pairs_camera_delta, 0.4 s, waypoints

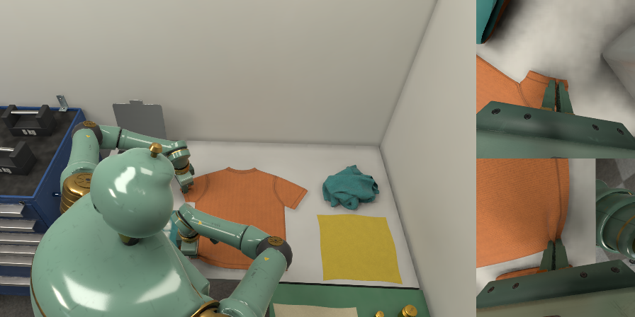R -148 319 1226, 1 68 73, -3 73 -68, 3. L -206 118 1412, 1 67 74, -48 -64 59, 5. Base. Camera 1131, -1 -68 -74

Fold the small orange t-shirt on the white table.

R: position x=+1 y=-1 z=+4 rotation rx=+0.0 ry=+0.1 rz=+0.1 grip=-2 | L: position x=-1 y=+2 z=+3 rotation rx=+0.0 ry=-0.1 rz=+0.2 grip=-5 | base forward=+0 left=+0 turn_left=+0.0
